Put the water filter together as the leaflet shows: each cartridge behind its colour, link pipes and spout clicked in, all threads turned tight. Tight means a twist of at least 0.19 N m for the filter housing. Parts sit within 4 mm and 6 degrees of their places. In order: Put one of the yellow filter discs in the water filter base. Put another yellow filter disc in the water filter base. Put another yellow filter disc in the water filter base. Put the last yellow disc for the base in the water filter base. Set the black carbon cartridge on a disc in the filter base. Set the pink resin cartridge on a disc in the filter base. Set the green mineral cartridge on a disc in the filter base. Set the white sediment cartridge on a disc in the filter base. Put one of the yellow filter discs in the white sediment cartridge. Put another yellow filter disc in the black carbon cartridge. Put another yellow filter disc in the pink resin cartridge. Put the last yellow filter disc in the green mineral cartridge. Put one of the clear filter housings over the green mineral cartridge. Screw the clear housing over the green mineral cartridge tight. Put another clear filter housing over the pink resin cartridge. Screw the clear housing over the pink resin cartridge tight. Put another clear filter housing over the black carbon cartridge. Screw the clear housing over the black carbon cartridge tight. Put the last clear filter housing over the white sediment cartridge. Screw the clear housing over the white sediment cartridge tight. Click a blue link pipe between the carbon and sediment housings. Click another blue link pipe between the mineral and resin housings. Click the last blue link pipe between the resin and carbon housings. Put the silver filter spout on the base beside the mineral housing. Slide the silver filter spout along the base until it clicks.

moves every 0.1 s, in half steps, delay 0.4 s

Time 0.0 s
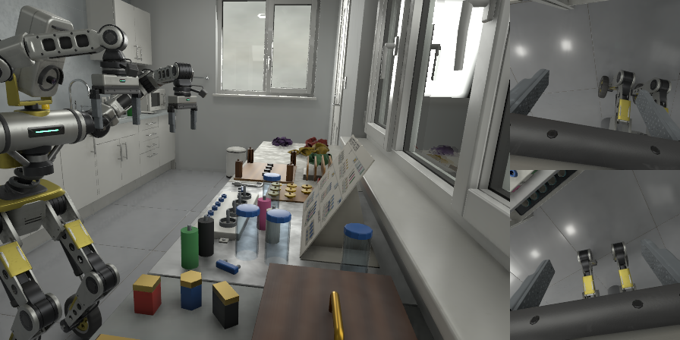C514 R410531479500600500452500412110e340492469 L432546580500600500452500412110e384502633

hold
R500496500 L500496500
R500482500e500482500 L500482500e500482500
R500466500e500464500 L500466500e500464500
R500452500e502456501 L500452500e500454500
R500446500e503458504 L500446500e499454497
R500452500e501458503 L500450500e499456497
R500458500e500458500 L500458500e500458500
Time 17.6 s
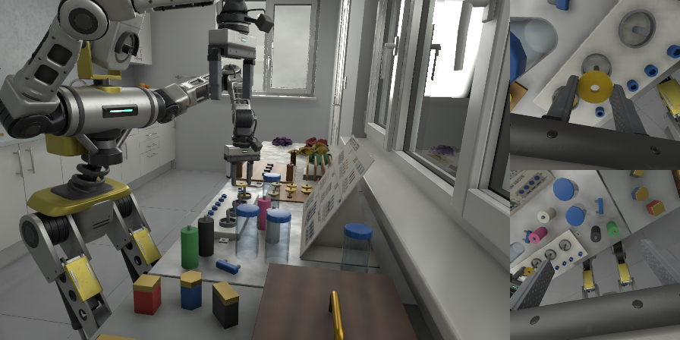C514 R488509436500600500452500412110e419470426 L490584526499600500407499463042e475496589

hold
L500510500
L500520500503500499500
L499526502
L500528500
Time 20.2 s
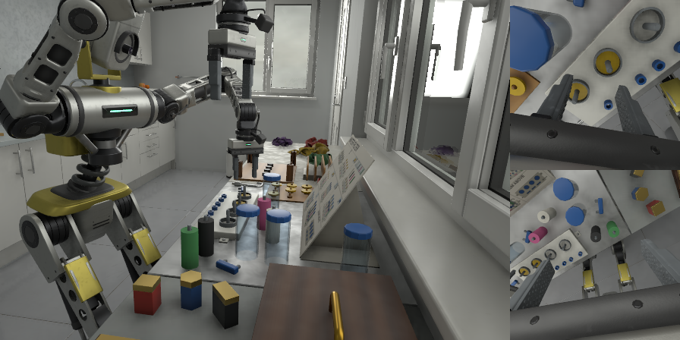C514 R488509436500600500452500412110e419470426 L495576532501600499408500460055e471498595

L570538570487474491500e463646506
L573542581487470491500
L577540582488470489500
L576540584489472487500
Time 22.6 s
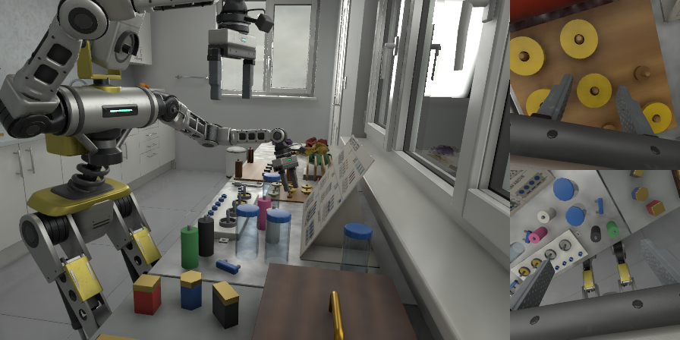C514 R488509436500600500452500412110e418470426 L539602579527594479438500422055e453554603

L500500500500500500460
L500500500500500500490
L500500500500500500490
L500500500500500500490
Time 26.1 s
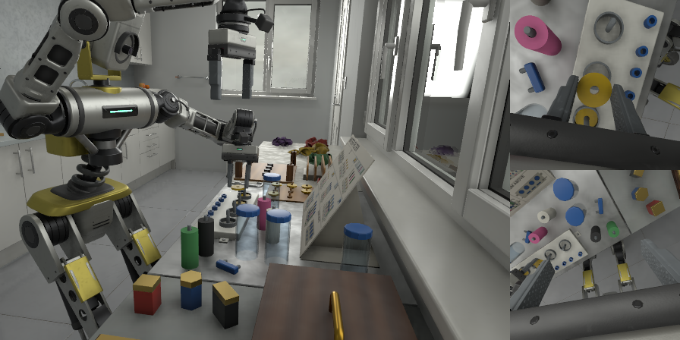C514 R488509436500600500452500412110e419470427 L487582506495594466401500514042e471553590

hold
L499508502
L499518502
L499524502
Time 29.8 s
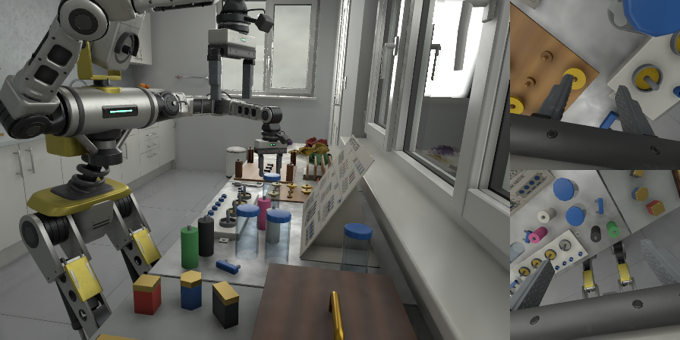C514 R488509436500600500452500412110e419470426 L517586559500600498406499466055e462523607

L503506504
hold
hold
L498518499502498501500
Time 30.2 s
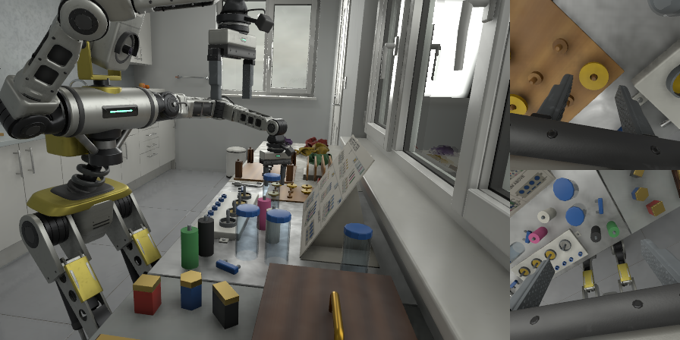C514 R488509436500600500452500412110e419470427 L520594566500600499407500464055e462526606

L498536499
L498538499
L500528500
L500518500
L500510500
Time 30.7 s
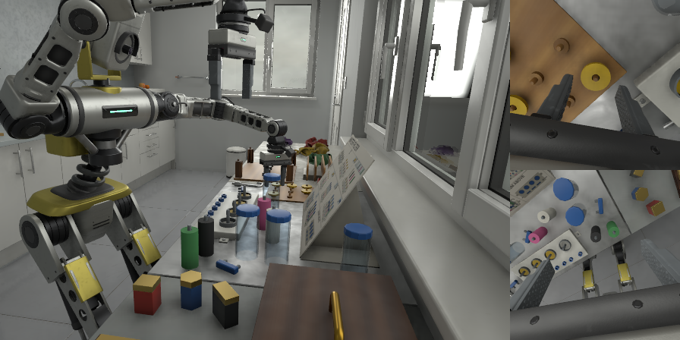C514 R488509436500600500452500412110e419470427 L520597565500600500407500463055e462529606

L500504500
hold
L500500500500500500460
L500500500500500500460
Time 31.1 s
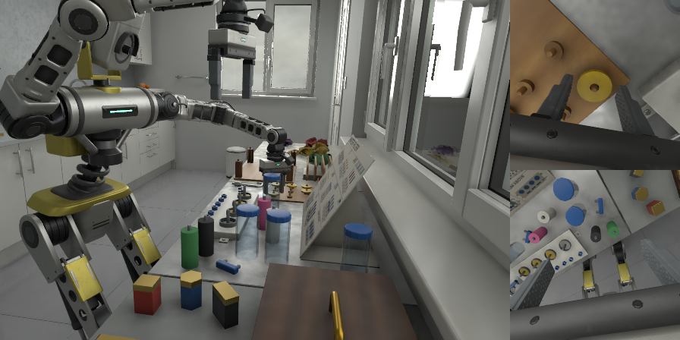C514 R488509436500600500452500412110e419470427 L520602566500600500407500463055e462531606

L500500500500500500460
L500500500500500500490
L500500500500500500490
L500500500500500500490
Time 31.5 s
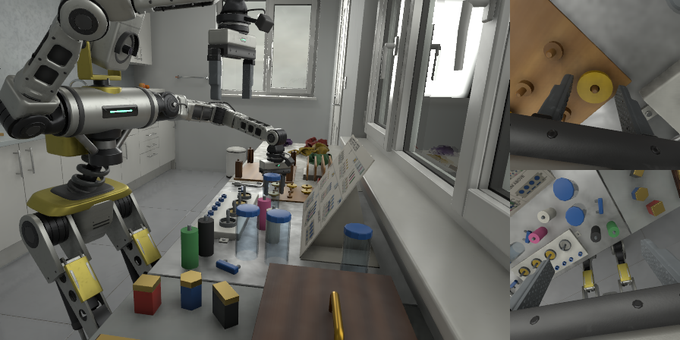C514 R488509436500600500452500412110e419470427 L520602566500600500407500463042e462531606

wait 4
L500468500
L496436495
L474424480
L449436460500502500500
L428458443500506500500
L420476429500506500500
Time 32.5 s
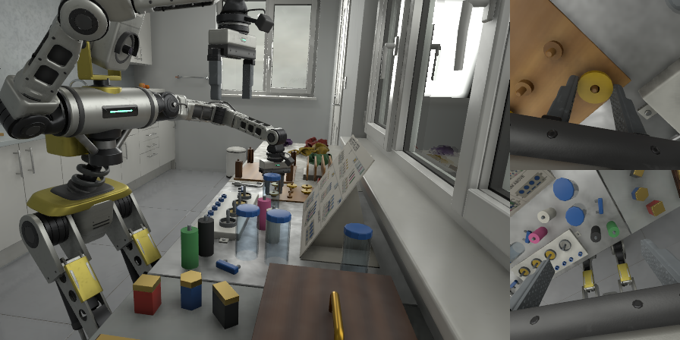C514 R488509436500600500452500412110e419470427 L520598566500600500407500463042e462527606

L421488421499508502500
L427492415499510502500
L434494410499512502500
L441494404500512500500
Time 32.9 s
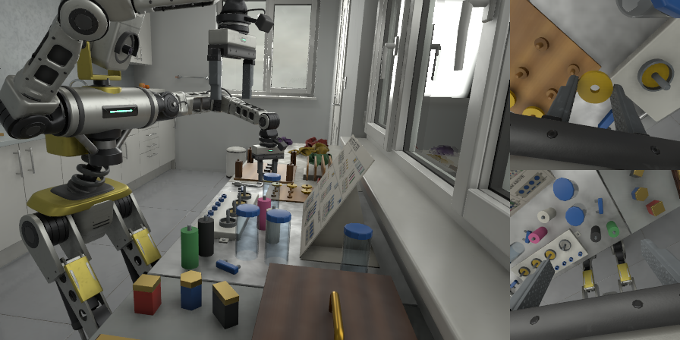C514 R488509436500600500452500412110e419470427 L508586556501600501406501466042e460517607

L449494399502512501500e556606418
L455492396502512501500e566562408
L465492394500512500500e568534400
L473494391499510502500e565516396
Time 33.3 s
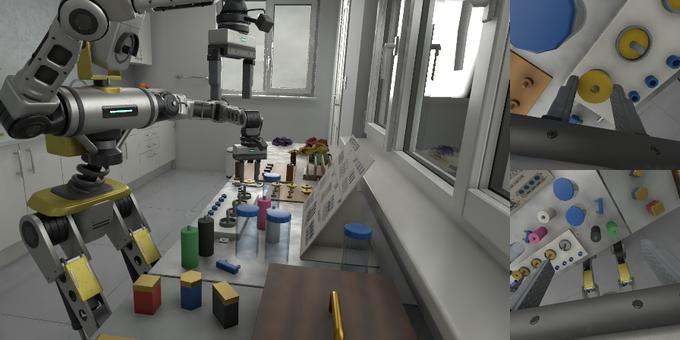C514 R488509436500600500452500412110e419470427 L493584537500600500404500473042e466541601

L481494389499510502500e561498394
L487492390498510499500e555482393
L493494395498508499500e546468402
L500498405e537460416
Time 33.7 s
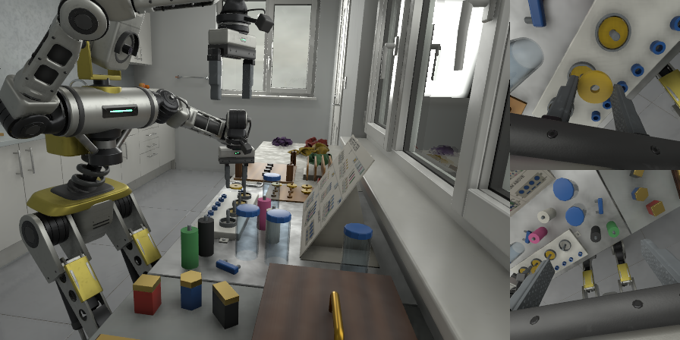C514 R488509436500600500452500412110e419470427 L485583515500600502402500481042e481550579

L504516432499502502500e522468444
L502530461e510482472
L502524483498502499500
hold
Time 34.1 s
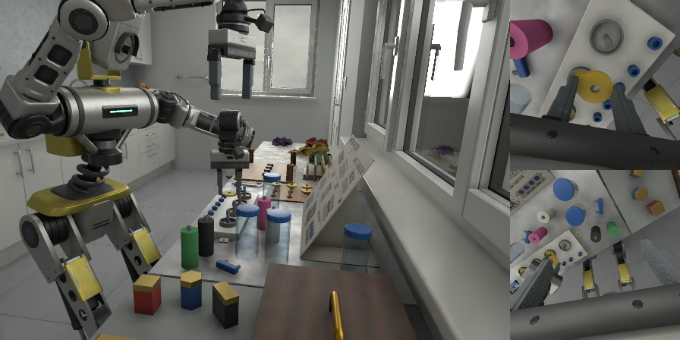C514 R488509436500600500452500412110e419470427 L483582494500600502401500487042e489547562

hold
hold
L499508502499500502500
L498516504
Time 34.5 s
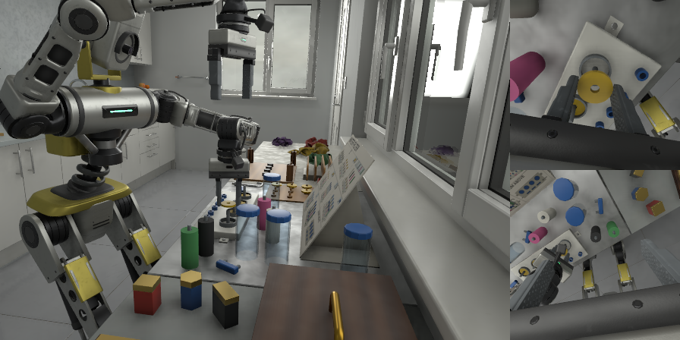C514 R488509436500600500452500412110e419470427 L483586484500600502401501488042e493542554

L498522504499500502500
L499526502
L500536500
L500544500
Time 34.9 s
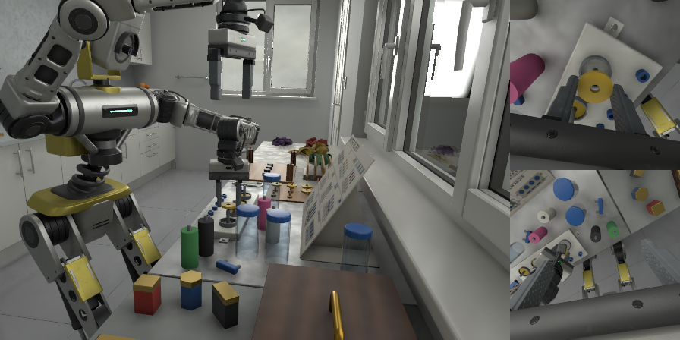C514 R488509436500600500452500412110e419470426 L483588484500600501401500488042e492543555

L500534500
L498518499
L500506500
hold
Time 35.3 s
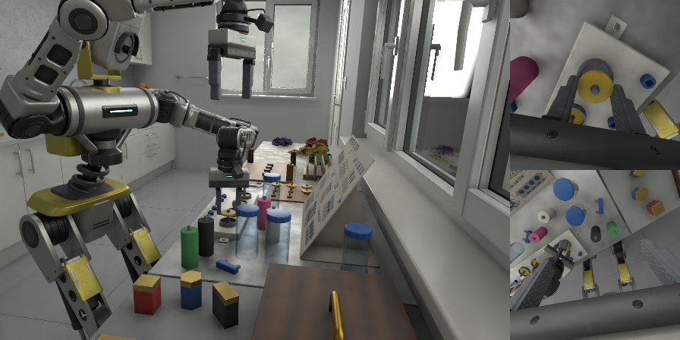C514 R488509436500600500452500412110e419470426 L483594485499600501401499488042e491545555

hold
hold
L500500500500500500510
hold
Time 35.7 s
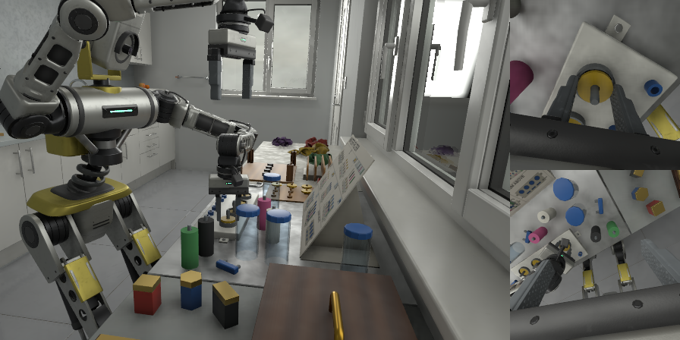C514 R488509436500600500452500412110e419470426 L483598485499600501401499488042e491547556

hold
hold
L498484499
L499456497
L493436478494502499500
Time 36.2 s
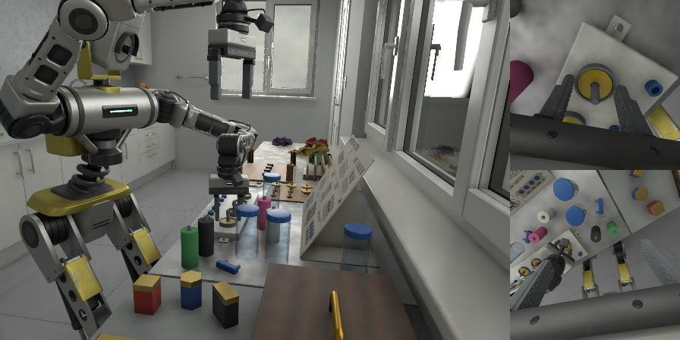C514 R488509436500600500452500412110e419470426 L483598485499600501401499488052e490547556

L485432447485508499500
L479438428478514500516
L477448423471518499500
L476454425469518500500
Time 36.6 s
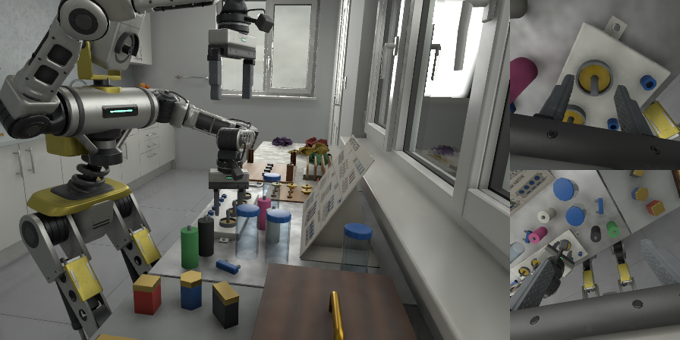C514 R488509436500600500452500412110e419470426 L483590483500600499401499489052e492545554

L475456426468518501500
L476460425468518501500
L476466425470518502500
L479486437478514502500
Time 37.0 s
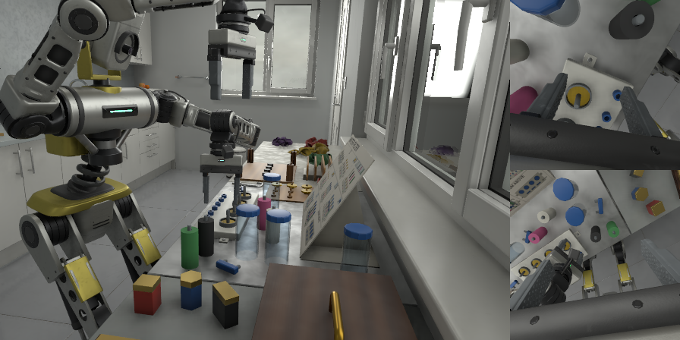C514 R488509436500600500452500412110e419470427 L478578467499598480400499501068e493543546

L485514456486508502500e494512481
L491524475
L497514489
hold
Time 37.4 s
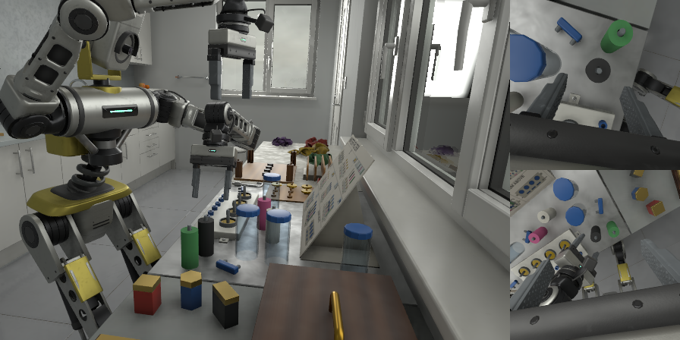C514 R488509436500600500452500412110e419470427 L473571452494592461401500513068e492544540

hold
hold
L502522501
L500544500
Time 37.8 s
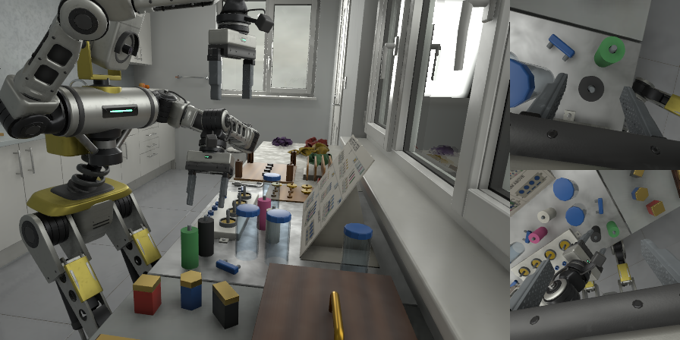C514 R488509436500600500452500412110e419470426 L472574448493591458401500515068e492546538

L500560500
L500564500
L500552500
L500534500
L500518500
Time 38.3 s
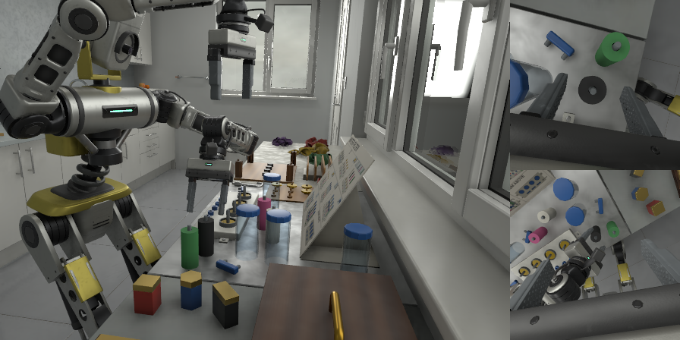C514 R488509436500600500452500412110e419470426 L472582448493591458401500515068e490550540

L500510500
hold
hold
L500500500500500500460
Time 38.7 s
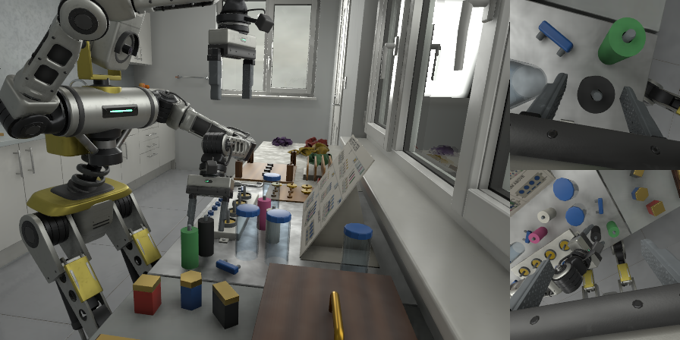C514 R488509436500600500452500412110e419470426 L472590448493591458401500515068e489553541

L500500500500500500460
L500500500500500500460
L500500500500500500490
L500500500500500500490
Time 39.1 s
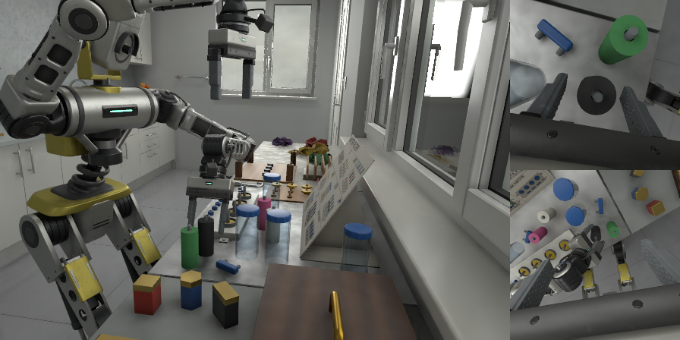C514 R488509436500600500452500412110e419470426 L472591448493591458401500515067e489554541

L500500500500500500490
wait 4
L501470503
L502440510
L508430538
L516442569
L521452590
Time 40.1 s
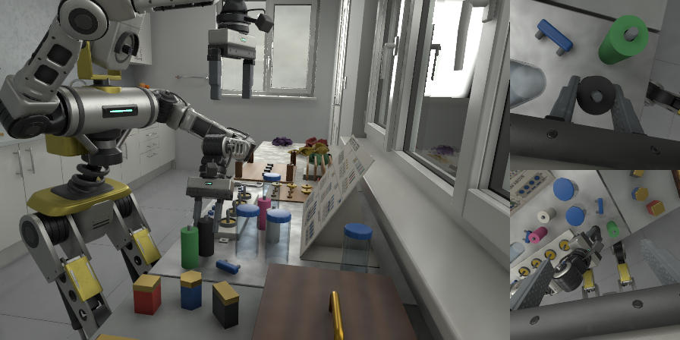C514 R488509436500600500452500412110e419470426 L472591448494591458401500515038e489554541

L522458597
L523466600
L525472601
L525480603e469462612
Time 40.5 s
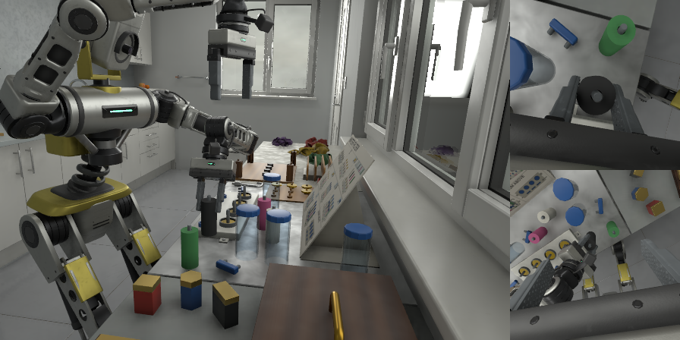C514 R488509436500600500452500412110e419470426 L474579456494591458401500514038e491548547

L524486605
L524488605
L524490605
L524490605
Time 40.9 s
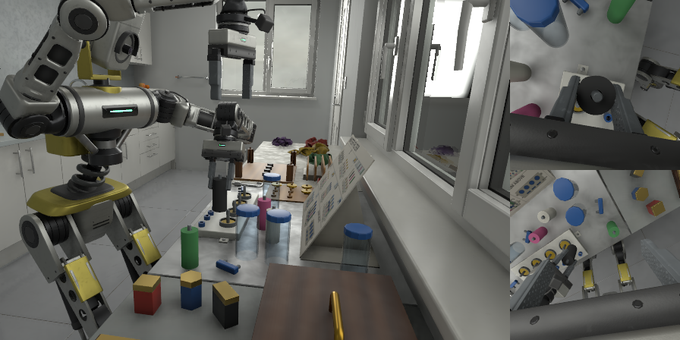C514 R488509436500600500452500412110e419470426 L479570480494590458401500514038e487540575

L524490605
L524492598
L521498585
L515514562
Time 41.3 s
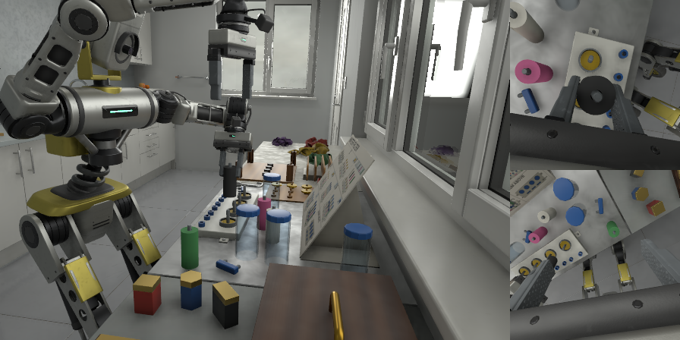C514 R488509436500600500452500412110e419470427 L483568500494590458401500514038e477533593

L508530536
L503524515
hold
hold
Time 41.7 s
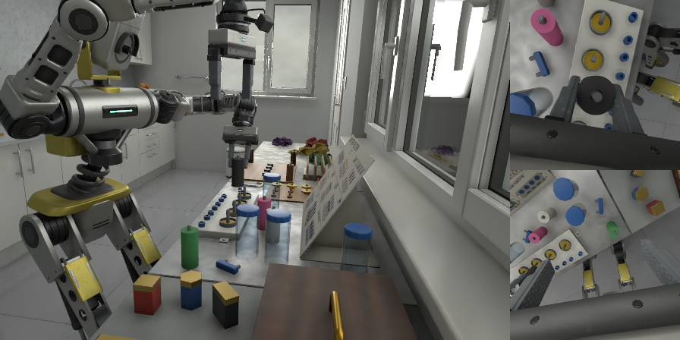C514 R488509436500600500452500412110e419470427 L488567522494590458401500514038e457518609

hold
L500500500
hold
L500508500
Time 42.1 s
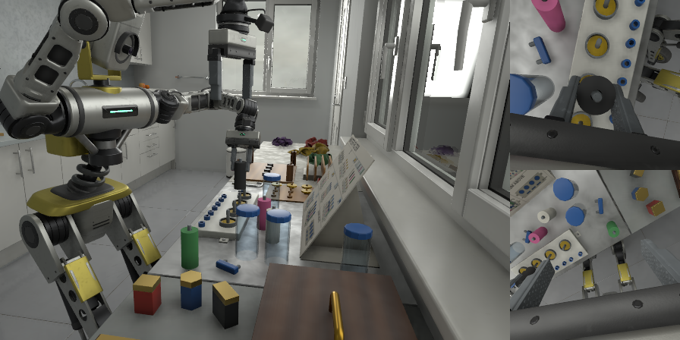C514 R488509436500600500452500412110e419470427 L489571525493591458401500515038e456517610

L501516498
L501522498
L500528500
L500534500
L500536500
L500534500
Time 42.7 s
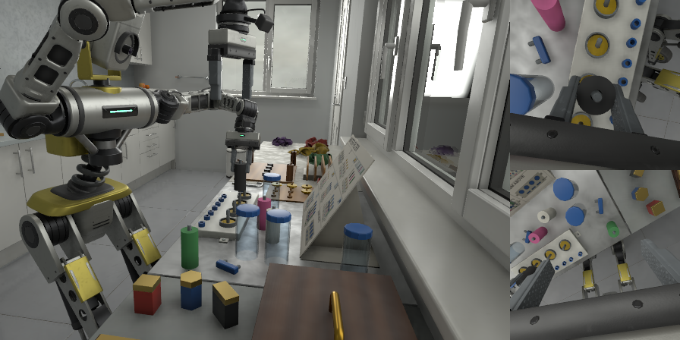C514 R488509436500600500452500412110e419470427 L489573525493591458401500515038e456517610

L500526500499500497500
L500518500
L500512500
hold
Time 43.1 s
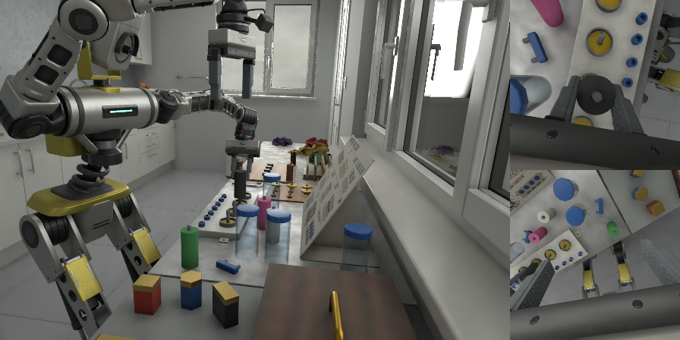C514 R488509436500600500452500412110e419470427 L489579525493591458401499515038e457518610

hold
hold
L500500500500500500517
hold
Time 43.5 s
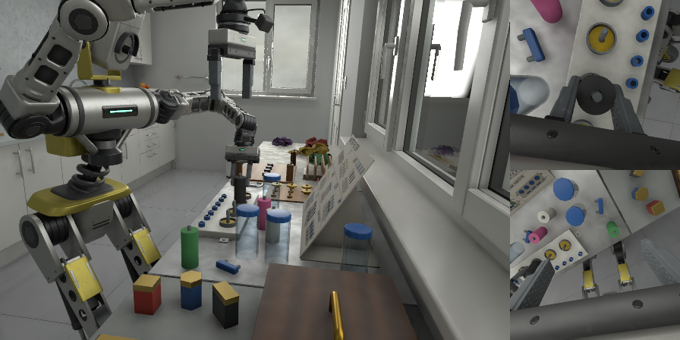C514 R488509436500600500452500412110e419470427 L489584525494590458401501515038e458518609

hold
hold
L500484500
L500454500
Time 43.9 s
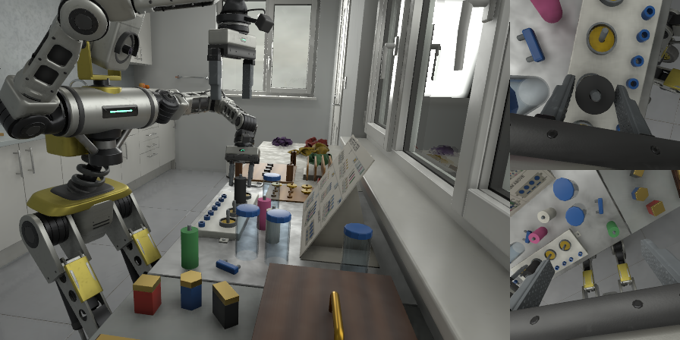C514 R488509436500600500452500412110e419470427 L489584525494590458401501515055e458518609

L503426495
L508410484
L522426462500500500513
L539466433
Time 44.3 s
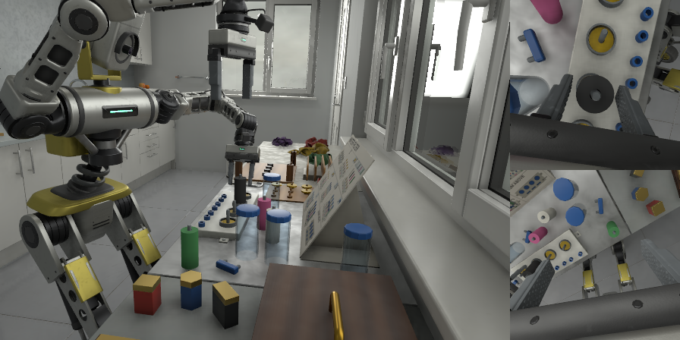C514 R488509436500600500452500412110e419470427 L489581525494590458401501515055e457518609

L550500411e595574421
L554516404e589562411
L551522409500500500500e572548413
L548522417e558542415
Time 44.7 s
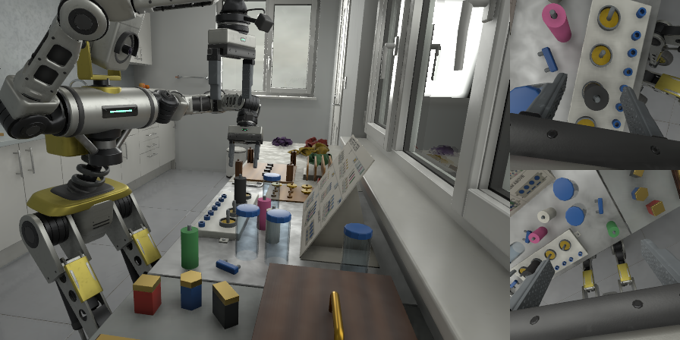C514 R488509436500600500452500412110e419470427 L493565519495590458401501514068e460520608

L539526433
L526534455
L514532478
L506516492
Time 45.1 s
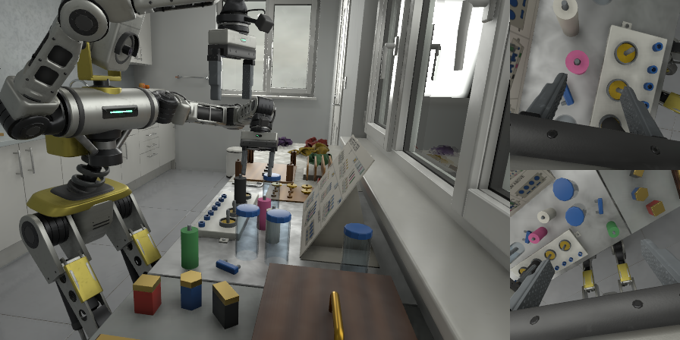C514 R488509436500600500452500412110e419470427 L505569498494591458401500515068e482536586

L501504498
L500500500
hold
L500512500
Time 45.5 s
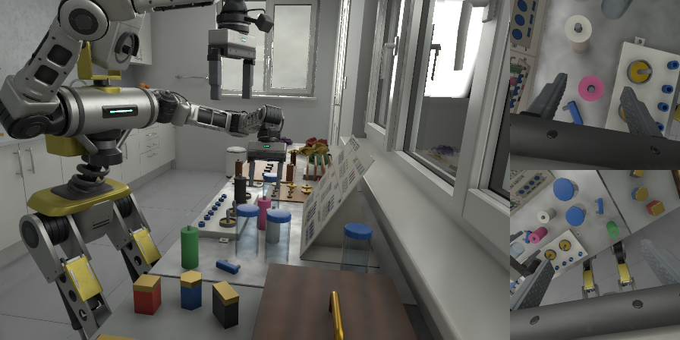C514 R488509436500600500452500412110e419470427 L509575491494591458401500515068e485540580

L499532502502502501500
L499550502
L500562500500500500500
L500558500
L502542501
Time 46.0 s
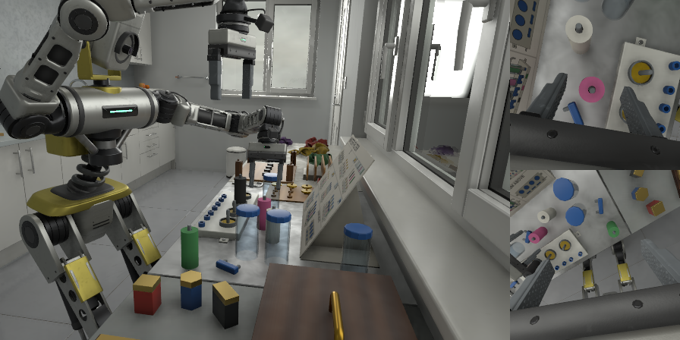C514 R488509436500600500452500412110e419470427 L509576491494591458401500515068e484541580

L500526500
L500514500
L500506500
L500502500
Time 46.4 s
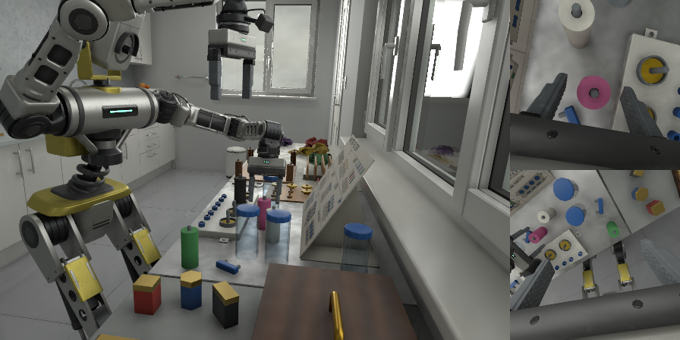C514 R488509436500600500452500412110e419470427 L509587492494591458401500515068e483544580

L500500500500500500460
L500500500500500500460
L500500500500500500460
L500500500500500500490
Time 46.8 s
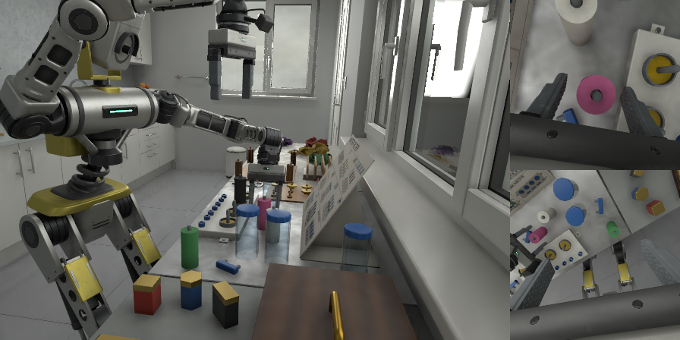C514 R488509436500600500452500412110e419470427 L509591492494591458401500515068e483545580

L500500500500500500490
L500500500500500500490
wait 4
L498472499
L494442503
L474428516
L452430527
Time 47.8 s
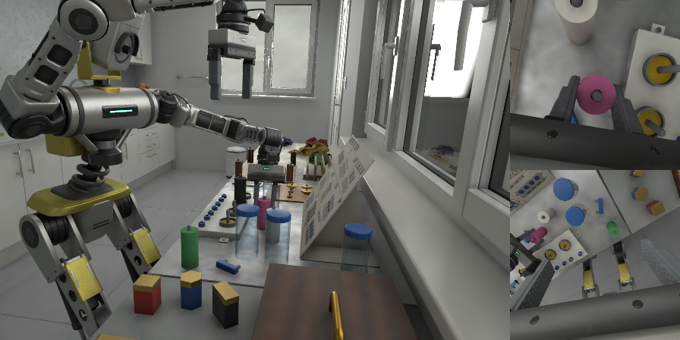C514 R488509436500600500452500412110e419470427 L509591492494591458401500515039e483545580

L437432535
L433436538
L433450538
L440470534
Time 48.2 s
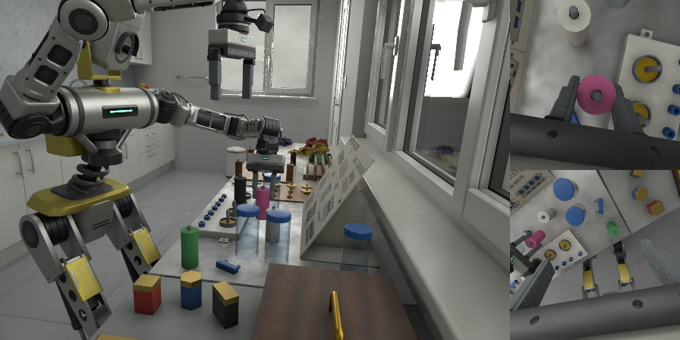C514 R488509436500600500452500412110e419470426 L505580494494591458401500515039e482540584

L455500526
L472524515
L487522507
hold
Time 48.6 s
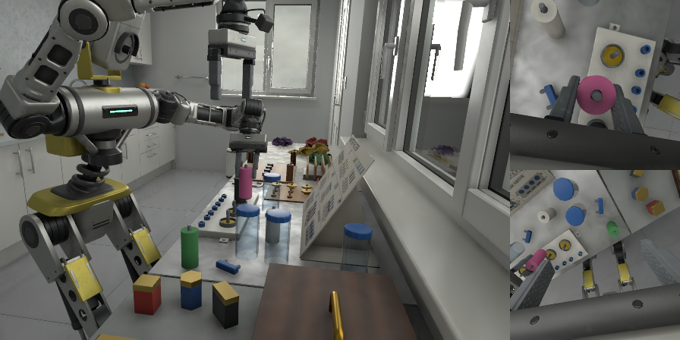C514 R488509436500600500452500412110e419470426 L493568500494591458401501515039e478535591

hold
hold
L501508498
L501518498
